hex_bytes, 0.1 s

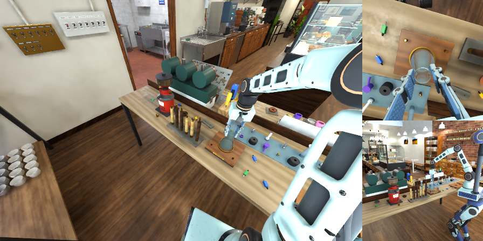R 277 510 429, 0 100 1, -98 0 21, 37. Base. Head 25 44. Camera 662, 0 69 72, 100 0 0

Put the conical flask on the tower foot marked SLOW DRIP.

809803812800800800D03800800800800800
